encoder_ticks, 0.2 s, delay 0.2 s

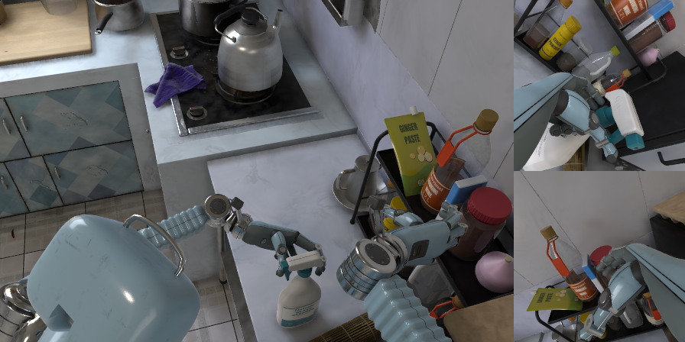R joints -35 109 53 133 -132 70 -20, 499 -351 507, 78 46 -43, 43 -89 -16, 108, tips 16 23 126, 25 155 127, 7 155 127, -11 156 122, -28 156 103. L joints 45 18 -38 70 111 -59 22, 462 -163 233, -80 -59 -6, -58 76 29, 87, tips 17 -35 127, 25 -138 128, 7 -138 127, -9 -63 71, -21 -61 61. Torso joints 459. Camera -143 -274 1236, 63 23 -74, 37 -93 2
1651,3285,2651,3559,546,2849,1821,108,16,23,126,25,155,127,7,155,127,-11,156,122,-28,156,103,2565,2258,1611,2846,3307,1376,2298,87,17,-35,127,25,-138,128,7,-138,127,-9,-63,71,-21,-61,61,459

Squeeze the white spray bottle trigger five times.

1651,3285,2651,3559,546,2849,1821,108,16,23,126,25,155,127,7,155,127,-11,156,122,-28,156,103,2543,2273,1612,2886,3298,1393,2311,83,16,-34,127,26,-132,128,7,-131,127,-9,-63,72,-20,-60,63,459
